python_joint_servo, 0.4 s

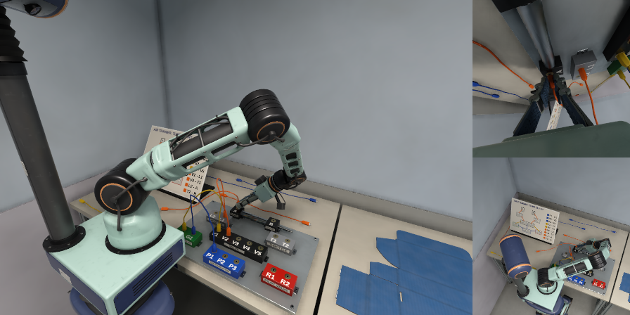R joints 62 57 39 98 6 59 -127, 450 -90 73, -2 71 -70, -100 -2 0, 14. Torso joints 410. Base. Camera -251 -463 617, 80 46 -39, 51 -86 2
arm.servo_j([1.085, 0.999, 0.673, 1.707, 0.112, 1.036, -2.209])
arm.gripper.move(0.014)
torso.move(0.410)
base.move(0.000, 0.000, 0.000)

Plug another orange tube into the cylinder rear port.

arm.servo_j([1.074, 1.021, 0.662, 1.703, 0.102, 1.014, -2.211])
arm.gripper.move(0.007)
